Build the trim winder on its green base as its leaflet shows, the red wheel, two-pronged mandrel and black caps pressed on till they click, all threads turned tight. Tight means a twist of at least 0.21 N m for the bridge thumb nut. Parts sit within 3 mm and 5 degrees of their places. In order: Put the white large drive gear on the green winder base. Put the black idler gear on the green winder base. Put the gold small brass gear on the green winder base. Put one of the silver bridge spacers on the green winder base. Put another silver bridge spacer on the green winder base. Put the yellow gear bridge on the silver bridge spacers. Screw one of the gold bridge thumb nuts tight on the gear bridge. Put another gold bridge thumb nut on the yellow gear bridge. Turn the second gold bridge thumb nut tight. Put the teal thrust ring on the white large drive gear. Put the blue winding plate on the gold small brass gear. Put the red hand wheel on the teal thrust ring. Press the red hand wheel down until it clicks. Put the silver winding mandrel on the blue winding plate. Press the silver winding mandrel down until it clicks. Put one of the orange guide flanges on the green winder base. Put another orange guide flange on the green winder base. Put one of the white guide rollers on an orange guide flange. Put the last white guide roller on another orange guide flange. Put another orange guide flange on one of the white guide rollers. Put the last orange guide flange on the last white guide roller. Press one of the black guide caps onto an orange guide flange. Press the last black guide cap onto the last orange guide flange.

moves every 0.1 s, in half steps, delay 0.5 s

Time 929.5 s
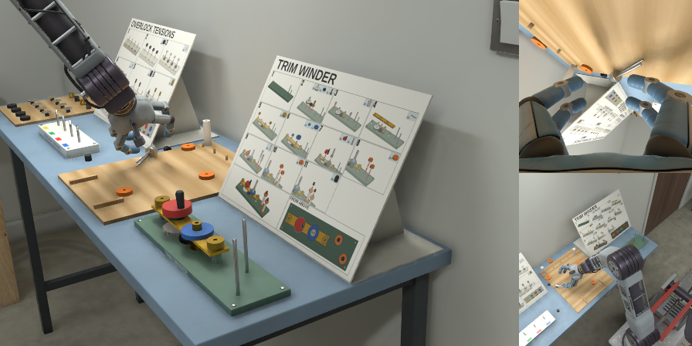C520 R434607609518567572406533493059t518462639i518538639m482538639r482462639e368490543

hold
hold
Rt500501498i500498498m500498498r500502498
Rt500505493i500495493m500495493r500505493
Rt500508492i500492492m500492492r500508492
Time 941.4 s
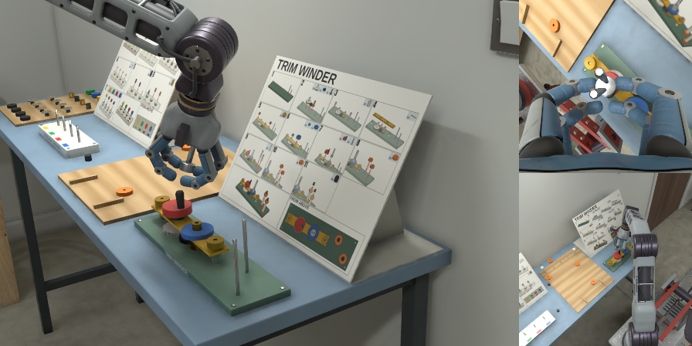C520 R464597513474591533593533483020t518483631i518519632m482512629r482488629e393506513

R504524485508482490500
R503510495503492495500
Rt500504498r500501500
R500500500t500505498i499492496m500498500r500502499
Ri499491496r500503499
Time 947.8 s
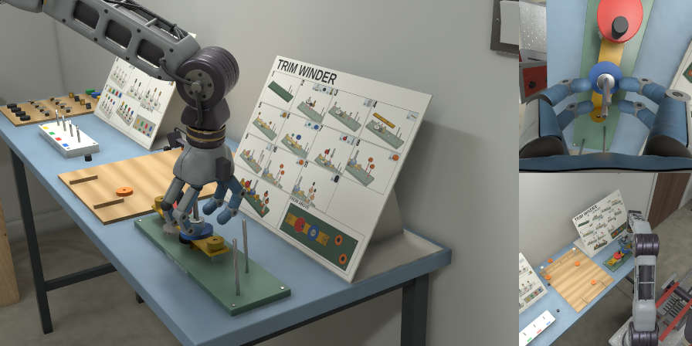C520 R472611497488599512572500570035t518475631i518525631m482525631r482475631e396509510

R500502500t500498499i500497499m500497499r500503499
R500506500t500502498i500494497m500495497r500505497
R500512500t500503498i500493497m500495497r500505497
R498516499i500494498
R498520499m500498500
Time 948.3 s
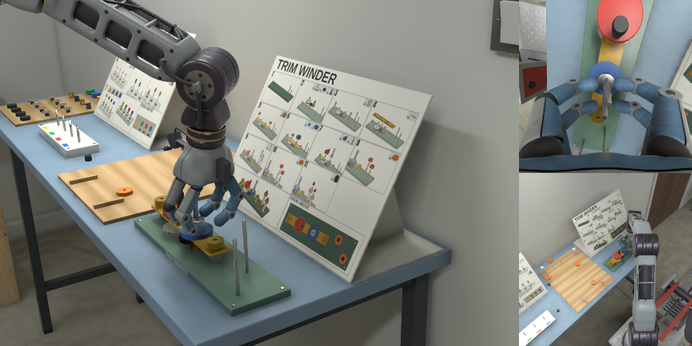C520 R472611497488599512572500570019t518483631i518518631m482518631r482482631e396509510

R498524499
R498522499
hold
hold
R500508500t500501500i500496500
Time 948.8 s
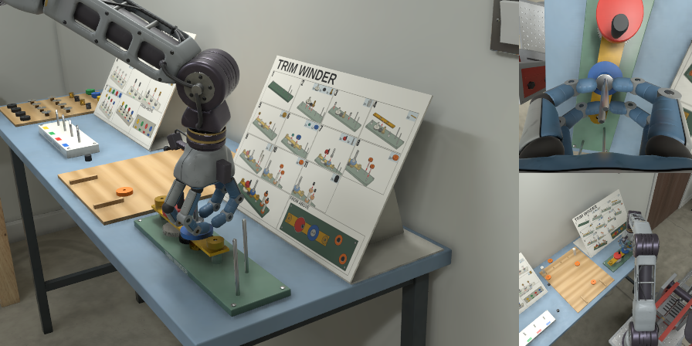C520 R472612497488599512572500570018t518482629i518517629m482512628r482488628e396510509

R500496498t500499500i500499500
R498494499498500499500i500501500m500501500r500499500
Rm500502500r500498500
Rt500495501i500507501m500509501r500491501
R502500500t500492502i500509502m500512502r500488502
R502508500t500494502r500489502
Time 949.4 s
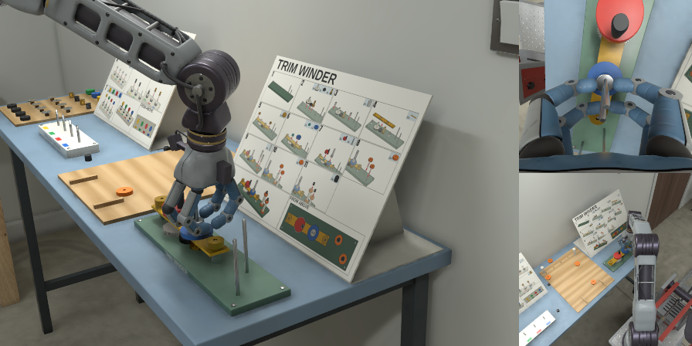C520 R472612497488598512572500570018t518482629i518517629m482512628r482489628e397510509

R500516500i500504501
R500518500i500501501
R500514500
R500508500m500501500
hold
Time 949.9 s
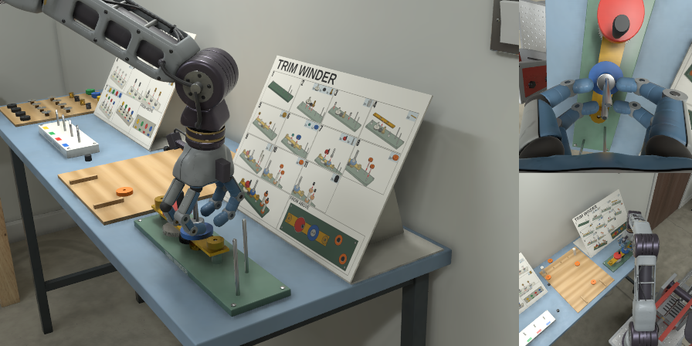C520 R472611497489599511572500570031t518476630i518523630m482520630r482480629e396509510

hold
Rr500499500
Rt500502500i500498499m500498500r500501500
R500502500t500505500i500495499m500495500r500505500
Ri500495500r500505500
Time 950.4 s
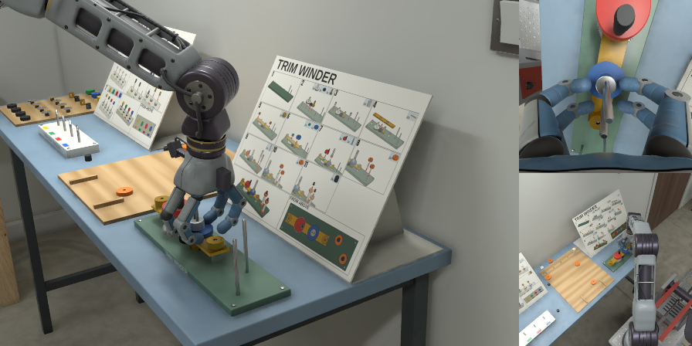C520 R472615497489599511572500570034t518475630i518525631m482525630r482476630e397510509

R500502500t500504500i500495500m500495500
Ri500496500m500495500r500504500
Rt500502500i500498500m500495500r500504500
Rt500502500i500501500m500495500r500504500
Rt500503500i500501500m500495500r500504500
Rt500499500m500495500r500504500
Rm500495500r500504500
Rm500495500r500504500
